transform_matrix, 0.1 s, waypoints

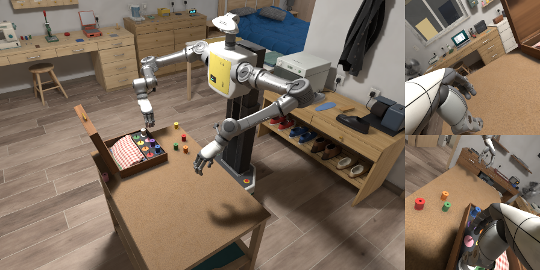R 591 -53 142, 1 0 -100, 17 99 0, 46, tips 13 20 134, 25 81 135, 7 82 135, -11 82 131. L 564 498 193, 9 -6 -99, -99 -9 -9, 50, tips 13 -18 134, 25 -83 136, 7 -83 135, -11 -84 131. Base. Camera 1090 1250 1054, -46 -67 -59, -83 55 2
right matrix: -0.986 0.165 0.006 0.591 0.165 0.986 -0.001 -0.053 -0.006 0.000 -1.000 0.142; gripper: 0.046; thumb: 0.013 0.020 0.134; index: 0.025 0.081 0.135; middle: 0.007 0.082 0.135; ring: -0.011 0.082 0.131
left matrix: 0.087 -0.992 0.091 0.564 -0.994 -0.093 -0.063 0.498 0.071 -0.085 -0.994 0.193; gripper: 0.050; thumb: 0.013 -0.018 0.134; index: 0.025 -0.083 0.136; middle: 0.007 -0.083 0.135; ring: -0.011 -0.084 0.131
base: 0.000 0.000 0.000

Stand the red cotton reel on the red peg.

right matrix: -0.985 0.173 -0.004 0.548 0.173 0.985 0.003 -0.027 0.004 0.002 -1.000 0.143; thumb: 0.014 0.020 0.134
left matrix: 0.087 -0.992 0.092 0.564 -0.994 -0.093 -0.063 0.498 0.071 -0.085 -0.994 0.193; gripper: 0.049; index: 0.025 -0.083 0.135; middle: 0.007 -0.084 0.136
